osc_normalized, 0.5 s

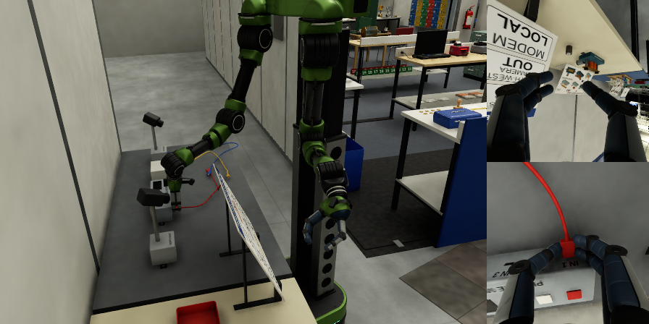R 558 -104 49, 6 6 -100, 29 95 7, 15, tips 0 -16 144, 12 15 146, -12 16 146. L 347 589 230, 76 31 -57, -37 93 0, 44, tips 0 31 145, 12 -30 146, -12 -30 147. Base. Camera 927 1267 899, -41 -81 -42, -88 47 -3

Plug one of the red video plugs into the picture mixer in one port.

[0.004, -0.002, 0.001, 0.000, 0.000, 0.000, 0.66, 0.000, -0.182, 0.086, 0.000, 0.146, 0.052, 0.000, 0.152, 0.061, -0.002, 0.001, 0.000, 0.000, 0.000, 0.000, 0.30, 0.000, 0.000, 0.000, 0.000, 0.000, 0.000, 0.000, 0.000, 0.000, -0.002, 0.001, 0.000]
